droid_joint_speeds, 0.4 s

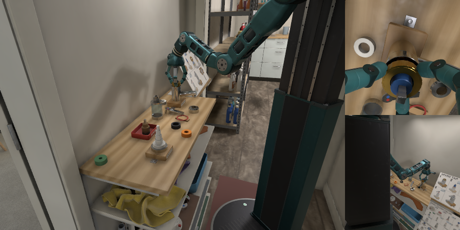R joints 75 33 84 9 -77 167, 233 -511 1032, 0 0 -100, -48 88 0, 42, tips 0 -30 152, 25 14 152, -26 15 152. Torso joints 811. Base. Camera 756 523 1381, -39 -82 -43, -90 44 -3

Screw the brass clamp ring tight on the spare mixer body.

[-0.01, -0.01, 0.01, -0.05, 0.01, 0.08, 0.81, 0.000, -0.034, 0.015, 0.043, 0.027, 0.027, -0.046, 0.026, 0.028, 0.000, 0.000, 0.000, 0.000]
